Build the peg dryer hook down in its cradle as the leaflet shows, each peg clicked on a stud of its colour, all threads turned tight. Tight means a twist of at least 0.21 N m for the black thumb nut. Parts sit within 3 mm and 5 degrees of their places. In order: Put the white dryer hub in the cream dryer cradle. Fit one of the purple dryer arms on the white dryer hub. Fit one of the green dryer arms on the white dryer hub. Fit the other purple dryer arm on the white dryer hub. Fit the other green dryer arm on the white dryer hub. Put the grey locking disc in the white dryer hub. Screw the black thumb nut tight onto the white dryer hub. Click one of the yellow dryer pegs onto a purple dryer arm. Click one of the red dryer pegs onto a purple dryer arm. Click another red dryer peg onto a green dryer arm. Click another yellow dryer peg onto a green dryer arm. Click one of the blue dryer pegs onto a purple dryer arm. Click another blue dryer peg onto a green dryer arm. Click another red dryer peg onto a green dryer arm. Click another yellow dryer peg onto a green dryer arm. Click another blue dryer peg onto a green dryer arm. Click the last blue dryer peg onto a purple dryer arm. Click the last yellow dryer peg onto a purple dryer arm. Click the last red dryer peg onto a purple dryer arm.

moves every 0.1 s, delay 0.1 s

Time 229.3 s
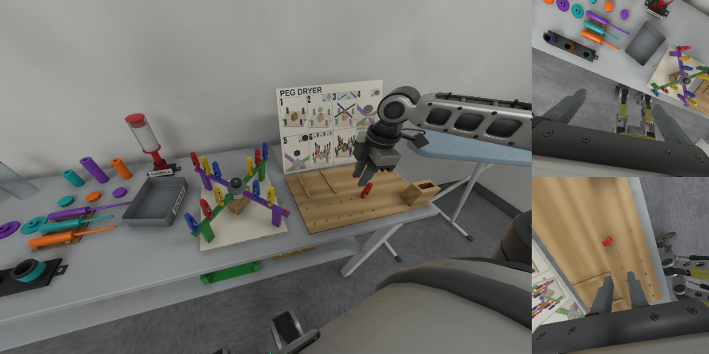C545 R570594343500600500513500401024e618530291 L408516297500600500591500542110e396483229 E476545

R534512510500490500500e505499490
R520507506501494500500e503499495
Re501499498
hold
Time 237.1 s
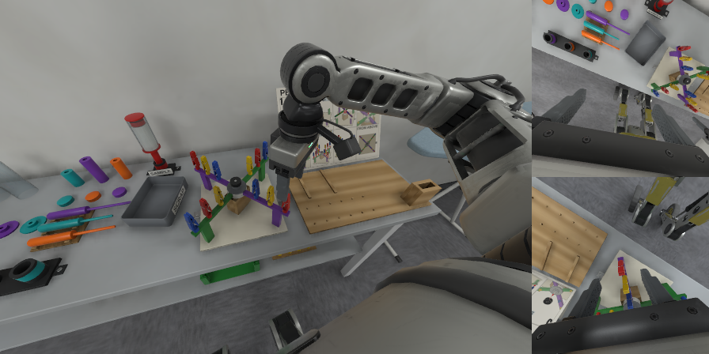C545 R515571317500600500449500414079e584533324 L408516297500600500591500542110e397483229 E476545

R546485503
R547489503
R540491502
R531493501
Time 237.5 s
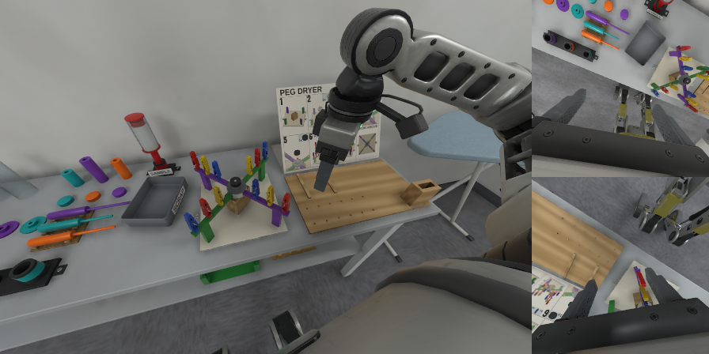C545 R534564318499600500449500414080e601530312 L408516297500600500591500542110e397483229 E476545

R517497501
hold
hold
hold
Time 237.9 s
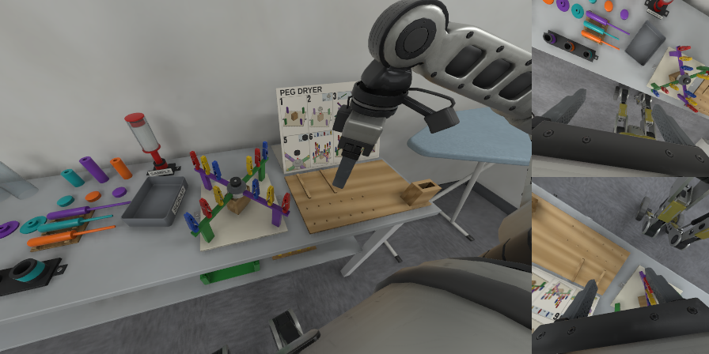C545 R541563319500600500449500414080e608530305 L408516297500600500591500542110e397483229 E476545

R500500500
hold
hold
hold
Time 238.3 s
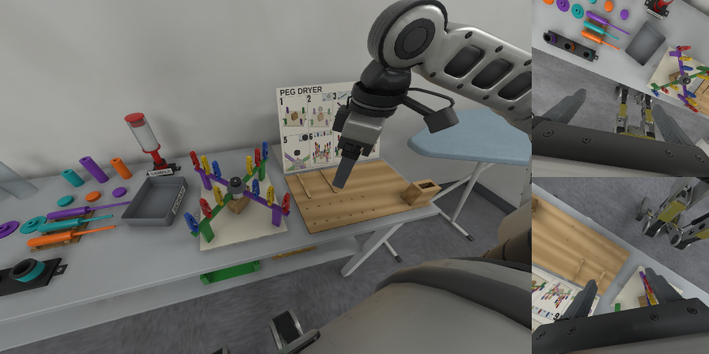C545 R541563319500600500449500414080e608530305 L408516297500600500591500542110e397483229 E476545

hold
hold
hold
hold
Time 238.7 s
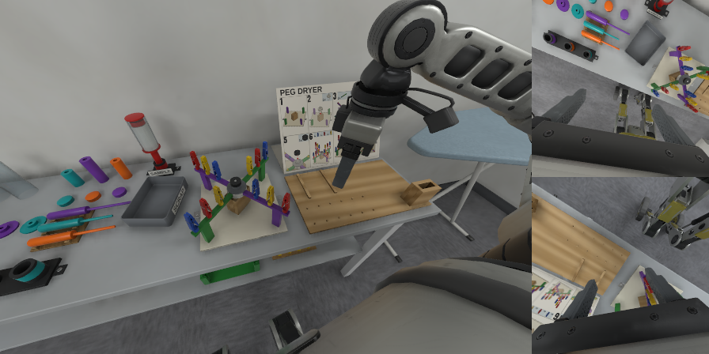C545 R541563319500600500449500414080e608530305 L408516297500600500591500542110e397483229 E476545

done
